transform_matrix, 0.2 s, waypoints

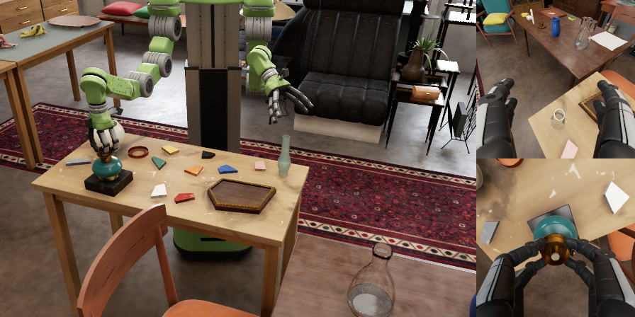R 620 -379 934, 0 0 -100, 69 73 0, 27, tips 19 -22 146, 18 21 146, -18 21 146, -18 -22 146. L 550 291 1049, 68 46 -58, 55 -83 -1, 126, tips 18 74 147, 18 -74 147, -18 -74 147, -18 74 147. Base. Camera 1994 37 1713, -86 4 -51, 3 100 2
right matrix: -0.726 0.688 0.001 0.620 0.688 0.726 0.003 -0.379 0.002 0.003 -1.000 0.934; gripper: 0.027; thumb: 0.019 -0.022 0.146; index: 0.018 0.021 0.146; middle: -0.018 0.021 0.146; ring: -0.018 -0.022 0.146
left matrix: 0.483 0.554 0.678 0.550 0.314 -0.832 0.457 0.291 0.818 -0.008 -0.576 1.049; gripper: 0.126; thumb: 0.018 0.074 0.147; index: 0.018 -0.074 0.147; middle: -0.018 -0.074 0.147; ring: -0.018 0.074 0.147
base: 0.000 0.000 0.000

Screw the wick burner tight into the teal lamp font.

right matrix: -0.002 1.000 -0.007 0.620 1.000 0.002 0.002 -0.378 0.002 -0.007 -1.000 0.935; gripper: 0.012; thumb: 0.018 -0.012 0.143; index: 0.018 0.006 0.141; middle: -0.018 0.006 0.140; ring: -0.018 -0.008 0.141
left matrix: 0.483 0.554 0.678 0.551 0.314 -0.832 0.457 0.290 0.818 -0.008 -0.576 1.049
base: 0.000 0.000 0.001
